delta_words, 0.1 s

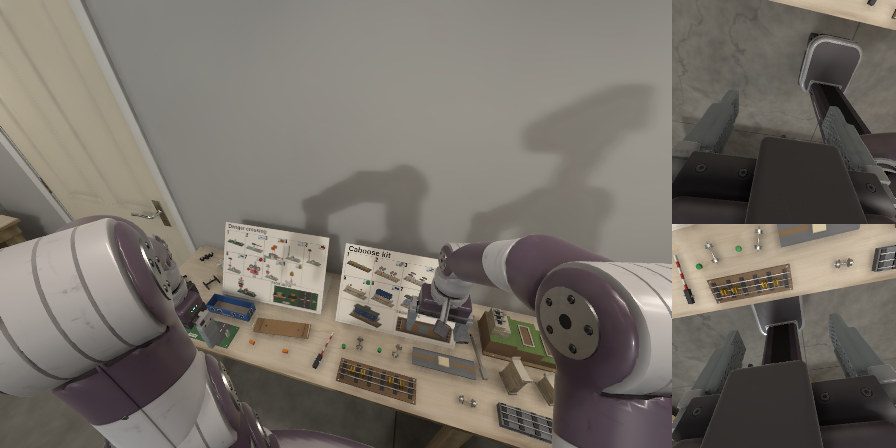R 226 566 325, 0 100 0, 96 0 -27, 94. L -304 522 289, 0 100 0, 96 0 -27, 94. Base. Head 15 38. Camera 893, 0 62 78, 100 0 0

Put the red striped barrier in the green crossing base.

R right 0 tipaway 0 L right 0 tipaway 0 B524524494
